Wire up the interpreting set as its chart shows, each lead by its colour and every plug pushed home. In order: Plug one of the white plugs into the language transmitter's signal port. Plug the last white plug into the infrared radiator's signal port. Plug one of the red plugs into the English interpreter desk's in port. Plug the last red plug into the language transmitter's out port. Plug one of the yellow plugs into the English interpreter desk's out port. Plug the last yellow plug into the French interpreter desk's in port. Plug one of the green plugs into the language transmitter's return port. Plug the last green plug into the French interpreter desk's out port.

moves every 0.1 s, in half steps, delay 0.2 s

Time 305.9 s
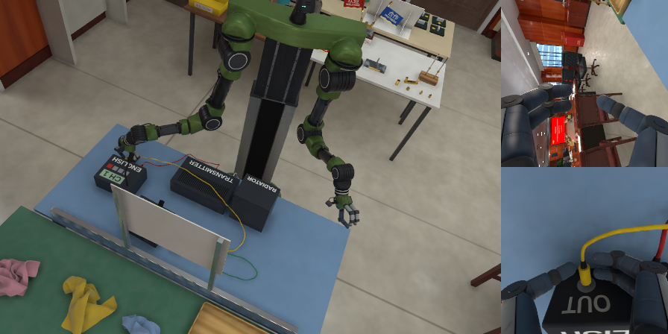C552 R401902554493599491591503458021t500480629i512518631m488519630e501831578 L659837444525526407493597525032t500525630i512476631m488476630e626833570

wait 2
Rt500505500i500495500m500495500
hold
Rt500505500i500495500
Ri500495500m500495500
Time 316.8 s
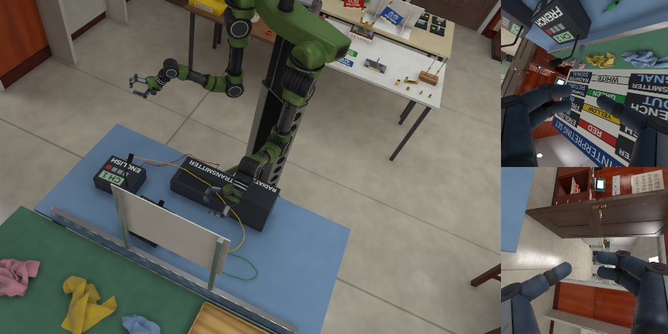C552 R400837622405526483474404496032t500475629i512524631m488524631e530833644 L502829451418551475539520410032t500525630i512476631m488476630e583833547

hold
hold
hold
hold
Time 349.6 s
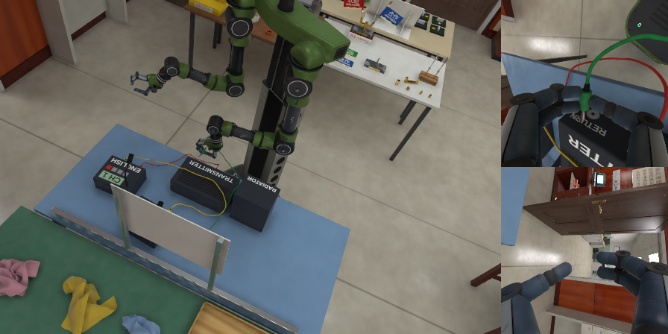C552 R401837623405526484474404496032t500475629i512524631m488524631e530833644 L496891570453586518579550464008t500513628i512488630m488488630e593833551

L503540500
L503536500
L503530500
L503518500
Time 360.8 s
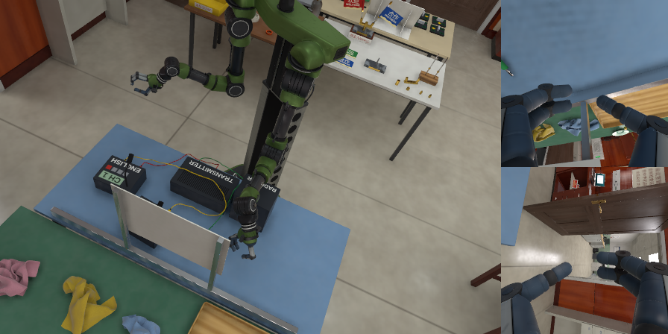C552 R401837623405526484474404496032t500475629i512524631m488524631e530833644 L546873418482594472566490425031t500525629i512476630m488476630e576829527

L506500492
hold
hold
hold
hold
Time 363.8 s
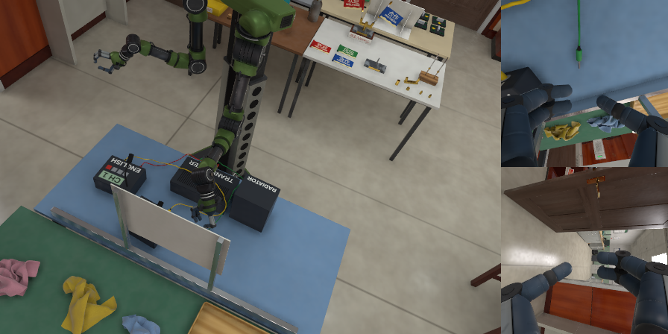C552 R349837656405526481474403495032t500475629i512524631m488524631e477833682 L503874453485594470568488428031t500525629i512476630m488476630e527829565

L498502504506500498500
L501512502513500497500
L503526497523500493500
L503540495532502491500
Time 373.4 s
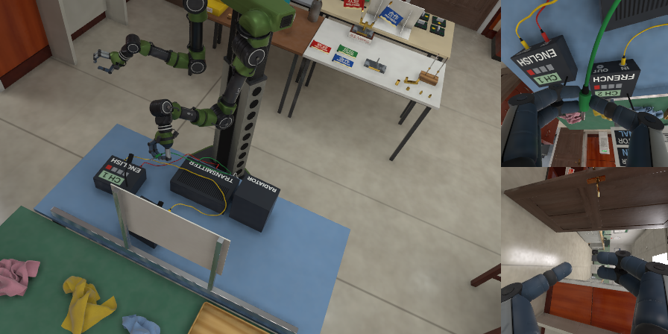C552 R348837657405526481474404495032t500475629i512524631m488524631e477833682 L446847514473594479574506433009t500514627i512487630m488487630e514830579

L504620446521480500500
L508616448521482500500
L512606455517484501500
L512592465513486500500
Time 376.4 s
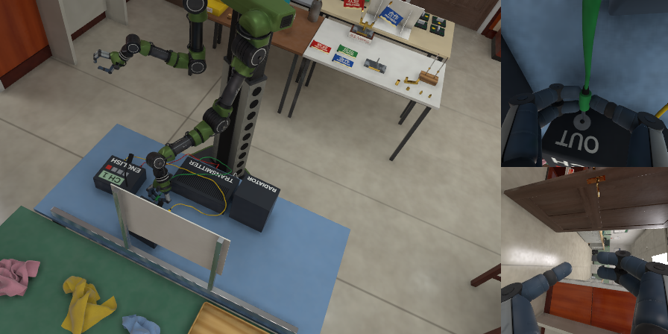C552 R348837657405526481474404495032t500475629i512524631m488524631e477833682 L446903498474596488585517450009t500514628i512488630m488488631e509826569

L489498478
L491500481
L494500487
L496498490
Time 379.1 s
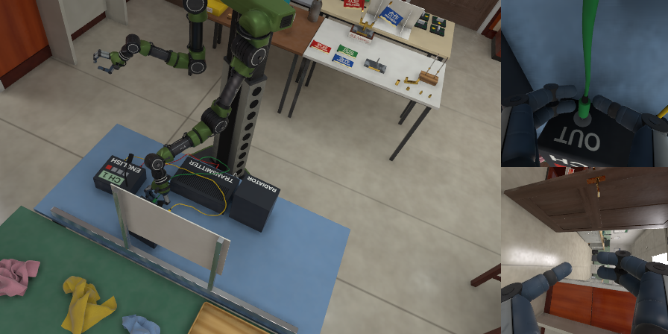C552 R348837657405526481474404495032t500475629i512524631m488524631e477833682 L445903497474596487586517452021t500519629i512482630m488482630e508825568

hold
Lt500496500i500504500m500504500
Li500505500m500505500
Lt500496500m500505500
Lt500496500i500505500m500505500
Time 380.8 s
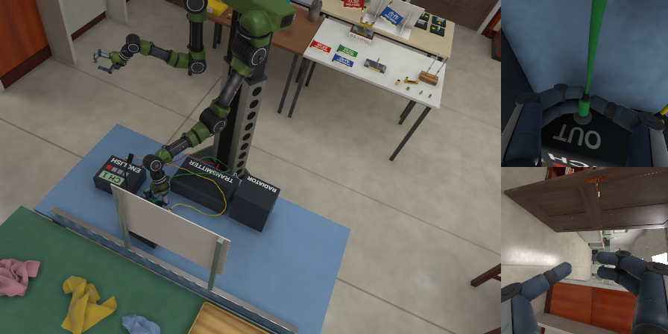C552 R348837657405526481474403495032t500475629i512524631m488524631e477833682 L443903494475596487587516453007t500514628i512493630m488487630e504823564

L493494480
hold
hold
L502494496
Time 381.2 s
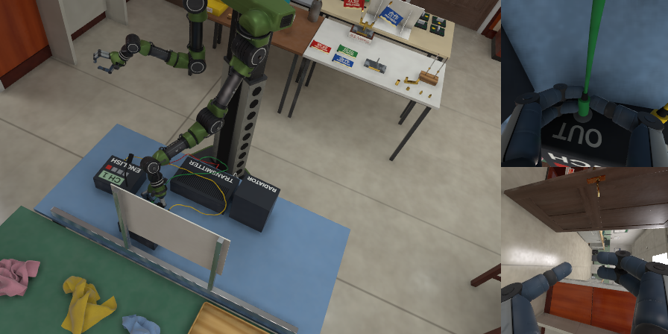C552 R348837657405526481474404495032t500475629i512524631m488524631e477833682 L441903491475596487587516453007t500513627i512492631m488487630e502821562

L504494499
L505494503
L508494506
L508496506
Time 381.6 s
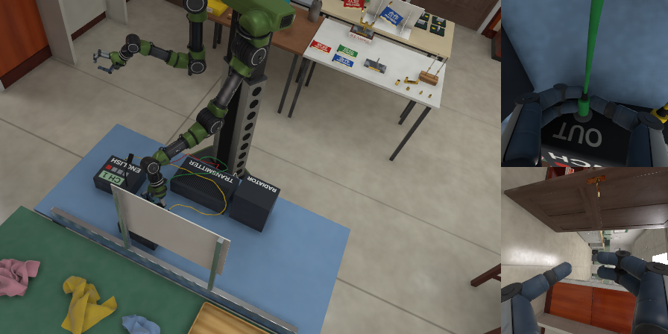C552 R348837657405526481474404495032t500475629i512524631m488524631e477833682 L441903491475596487587516453007t500513627i512492631m488487630e503822563

L508496506
hold
hold
hold
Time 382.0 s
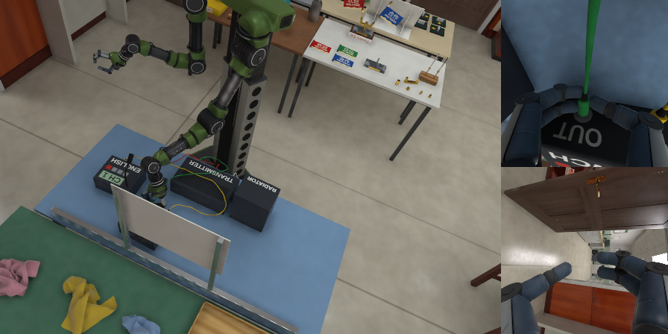C552 R348837656405526481474404495032t500475629i512524631m488524631e477833682 L442903492474596487587517453007t500514628i512492631m488487630e503822563

Lt500494497
Lt500497498i500502497m500504498
Lt500502501i500495499m500499500
Lt500506501i500490499m500495500
Lt500506502i500490500m500495500
Lm500496500
L501498502i500497500m500498500
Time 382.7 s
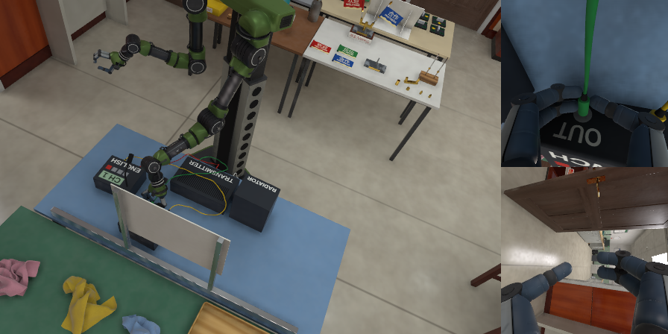C552 R348837657405526481474404495032t500475629i512524631m488524631e477833682 L442902492475596487587517453015t500517629i512486630m488484631e504823564

L502498506
L505496512
hold
hold
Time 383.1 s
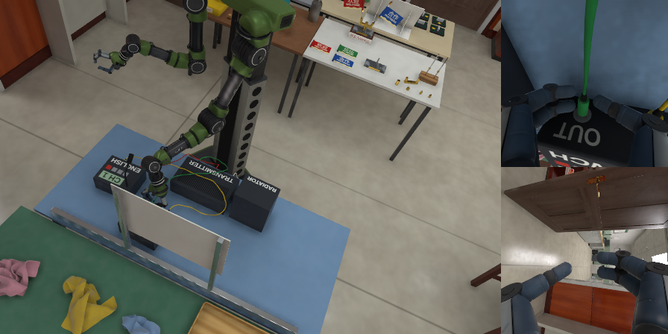C552 R348837657405526481474404495032t500475629i512524631m488524631e477833682 L443902493475596487587517453022t500520630i512481630m488481631e504823564

hold
hold
hold
hold
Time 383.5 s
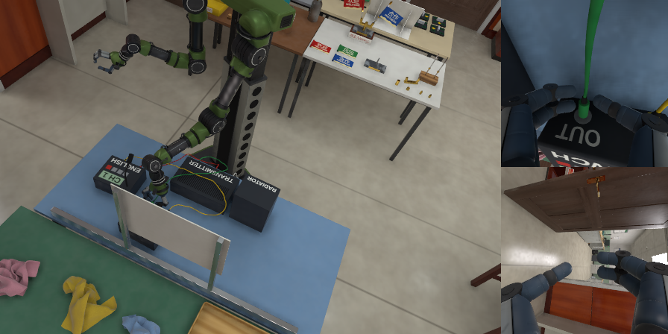C552 R348837657405526481474404495032t500475629i512524631m488524631e477833682 L443902494475596487587517453022t500520630i512481630m488481631e505823565

L499500496501502502500
L495500491
L495500491
hold
hold
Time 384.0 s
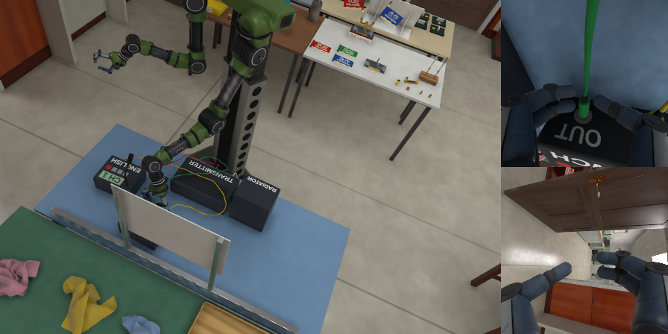C552 R348837657405526481474404495032t500475629i512524631m488524631e477833682 L442902492474596488586517452022t500520630i512481630m488481631e504823563

hold
Lt500495499i500504500m500504500
Li500505500m500505500
Lt500495500m500505500
Lt500495500i500505500m500505500
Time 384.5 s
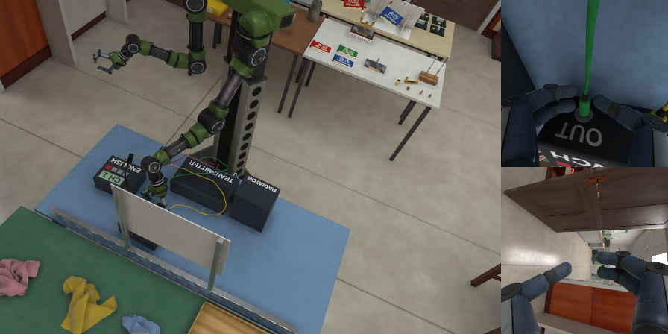C552 R348837657405526481474404495032t500475629i512524631m488524631e477833682 L442902492474596488586517452018t500518630i512483630m488483631e503822563

Lt500501500i500505500m500505500
Lm500500499
Li500505500m500500499
Li500505500
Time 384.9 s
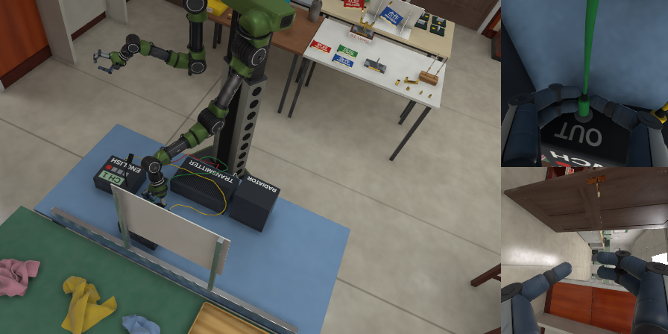C552 R348837657405526481474404495032t500475629i512524631m488524631e477833682 L442902492474596488586517452011t500516630i512488630m488487631e503822563

L502498499i500505500
L496498490t500498499i500500499m500502499
L491498481t500494497i500502498m500504498
L488498474t500492496i500504497m500506498
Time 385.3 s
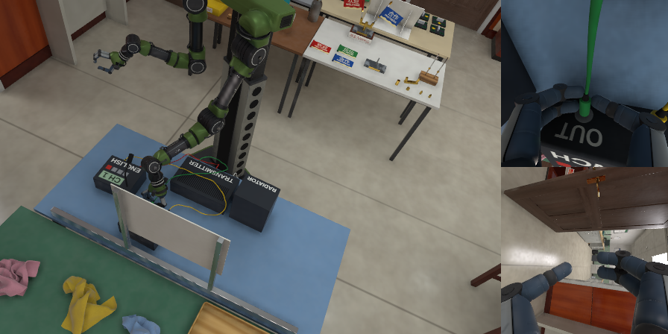C552 R348837657405526481474404495032t500475629i512524631m488524631e477833682 L442902492474596488586517452011t500517630i512492631m488486630e503822563

L486496472t500492496i500505497m500506498
Li500506497
hold
hold
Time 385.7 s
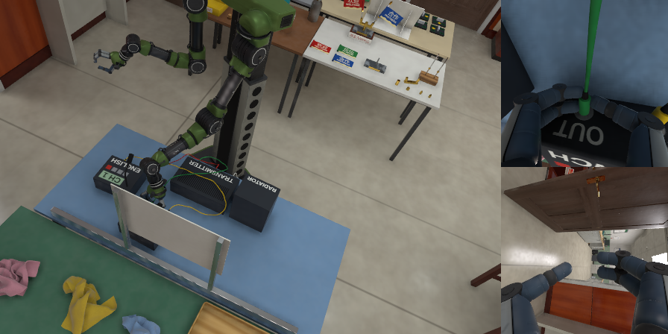C552 R348837657405526481474403495032t500475629i512524631m488524631e477833682 L440903490474596488586517452008t500514628i512491630m488487630e500820560

hold
L500494494
L502494499498500501500
L504496502
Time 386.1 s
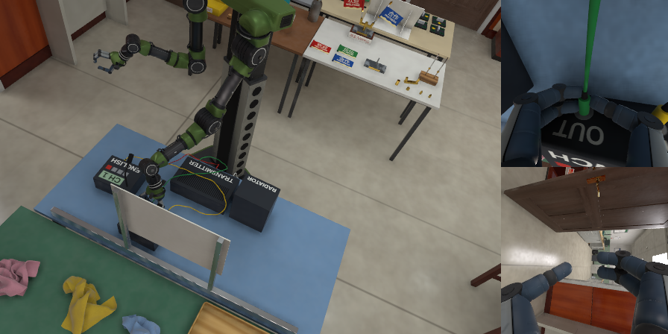C552 R348837657405526481474404495032t500475629i512524631m488524631e477833682 L440903489474596488586517452008t500514628i512491630m488487630e500820560

L505496506
hold
L505496506
hold
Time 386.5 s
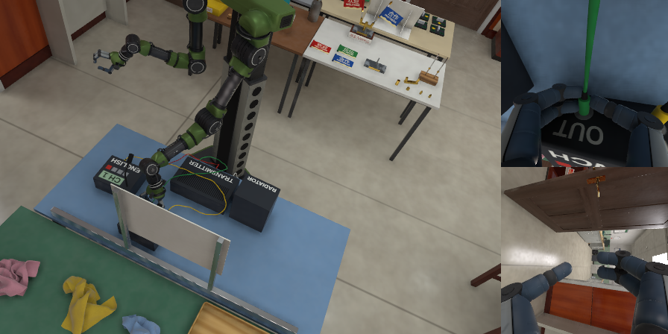C552 R348837656405526481474404495032t500475629i512524631m488524631e477833682 L440903489474596487586517452008t500514628i512491631m488487630e501821561

hold
Lt500495497i500505497m500505497
Lt500498499i500502499m500502499
Lt500501500i500499500m500499500
Lt500502500i500498500m500498500
Lt500503500i500497500m500497500
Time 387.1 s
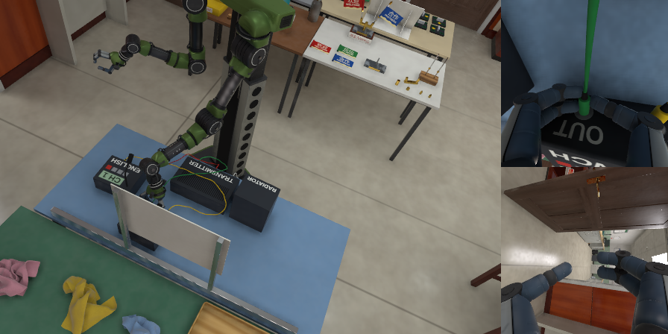C552 R348837656405526481474404495032t500475629i512524631m488524631e477833682 L440902489474596487586517452009t500515629i512490631m488486631e501821561

Lt500504500i500496500m500496500
Lt500509500i500487499m500491499
Lt500507501m500492500
Li500492500
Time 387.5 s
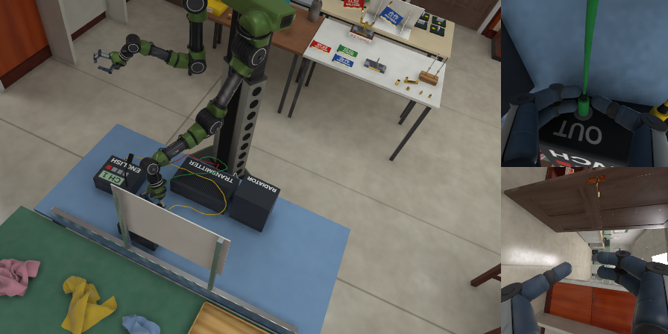C552 R348837657405526481474404495032t500475629i512524631m488524631e477833682 L441902490474596487586517452020t500520629i512484631m488481631e501821561

Lm500498500
Lt500501500
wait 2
L504486505
L505470509
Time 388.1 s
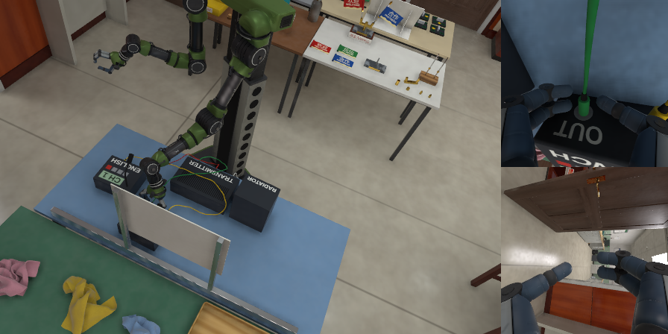C552 R348837657405526481474404495032t500475629i512524631m488524631e477833682 L441902490474596487586517452031t500525629i512476631m488476630e501821561

L509448513
L513434518500496503500
L519424516499488511500
L523424512499478520500
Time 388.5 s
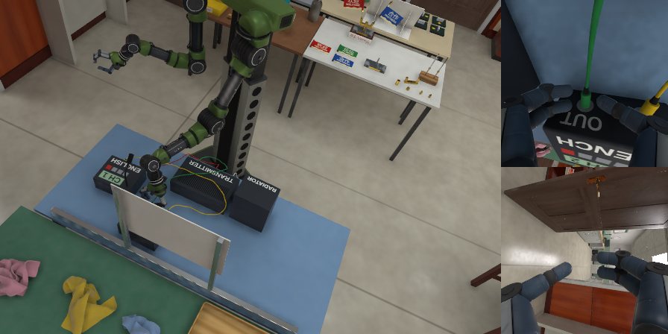C552 R348837657405526481474404495032t500475629i512524631m488524631e477833682 L442895492473596487586518453031t500525629i512476631m488476630e505823564

L528430505498472528500
L530438501498468531500
L531444497496468532500
L533448495496468532500
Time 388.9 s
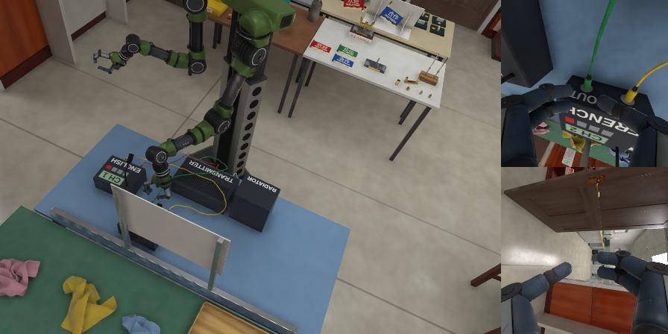C552 R348837657405526481474404495032t500475629i512524631m488524631e477833682 L446882493462591481589530466031t500525629i512476631m488476630e513827570

L534448494495468534500
L534450494495468534500
L534450494496466532500
L534454494495468531500
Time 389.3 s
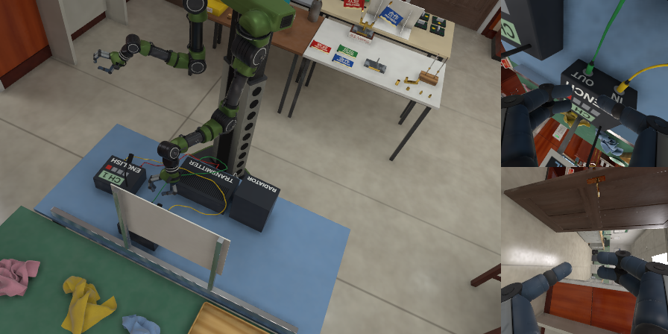C552 R348837657405526481474404495032t500475629i512524631m488524631e477833682 L451873491450581470587547482031t500525629i512476631m488476630e521830575

L533454493495468531500
L533456493495468534500
L535454491495468534500
L536454493496468532500
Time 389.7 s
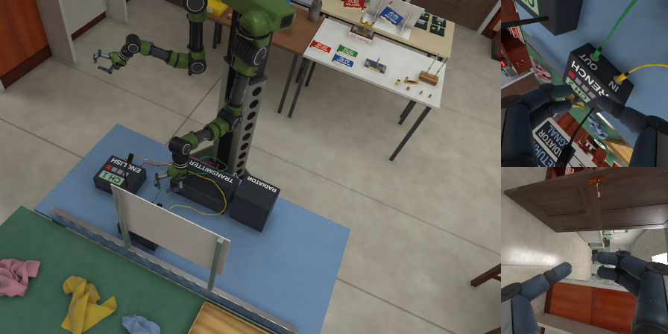C552 R348837657405526481474404495032t500475629i512524631m488524631e477833682 L456865490443570457578562497031t500525629i512476631m488476630e527832581

L536454493496468532500
L535454491496466532500
L535456491495466534500
L535454491495468534500
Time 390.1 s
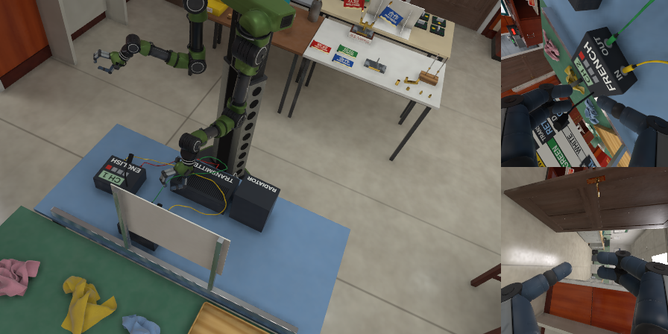C552 R348837657405526481474404495032t500475629i512524631m488524631e477833682 L462857488440557443563577510031t500525629i512476631m488476630e532833587

L535454491495468534500
L536454493496468532500
L536454490496468532500
L536456493496468532500
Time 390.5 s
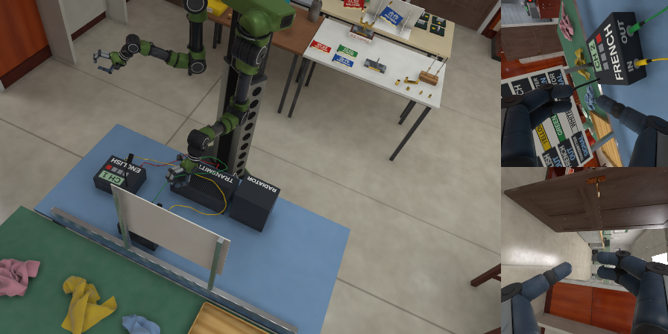C552 R348837657405526481474404495032t500475629i512524631m488524631e477833682 L468848486443543430544588518031t500525629i512476631m488476630e536833592

L535456491496470532500
L533458493496470530500
L527464495497476524500
L520474496497482518500
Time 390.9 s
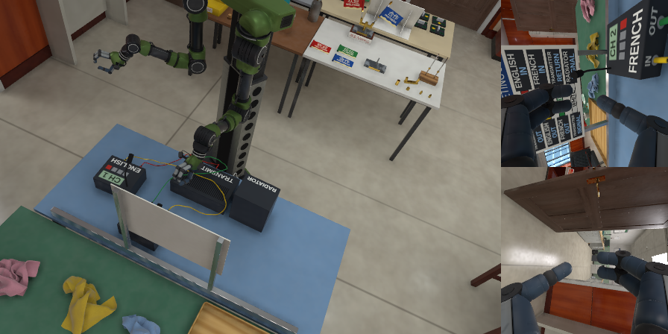C552 R348837657405526481474404495032t500475629i512524631m488524631e477833682 L474841484450531419522595523031t500525629i512476631m488476630e538833597

L513486500
hold
hold
hold
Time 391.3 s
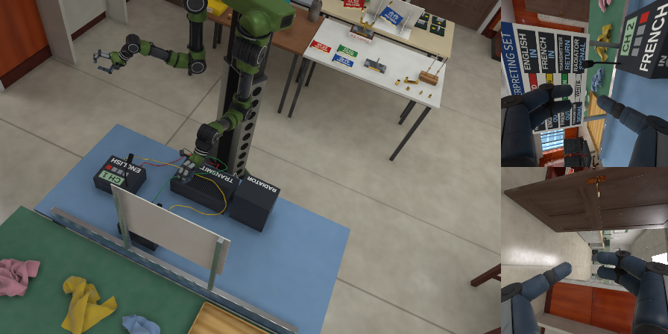C552 R348837657405526481474404495032t500475629i512524631m488524631e477833682 L477837483454527415513596523031t500525629i512476631m488476630e539833598

hold
hold
hold
hold
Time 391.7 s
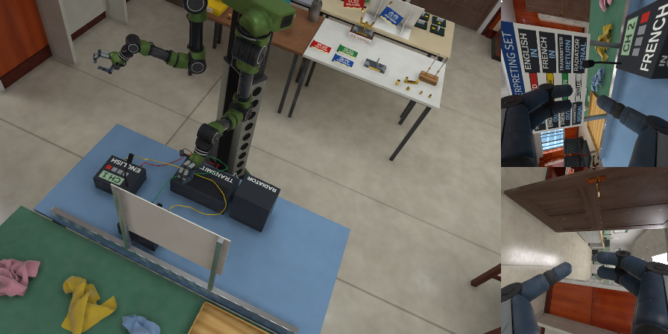C552 R348837657405526481474404495032t500475629i512524631m488524631e477833682 L477837483454527415513596523031t500525629i512476631m488476630e539833598

hold
hold
hold
hold
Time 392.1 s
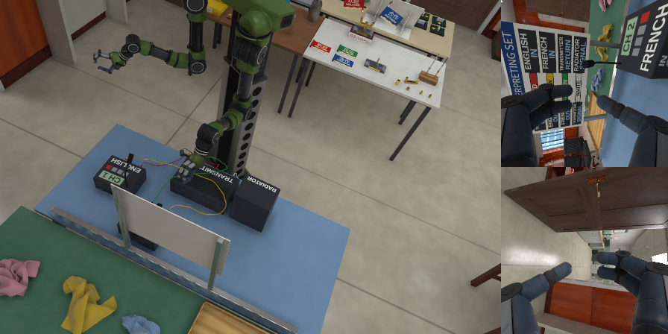C552 R348837657405526481474404495032t500475629i512524631m488524631e477833682 L477837483454527415513596523031t500525629i512476631m488476630e539833598

done
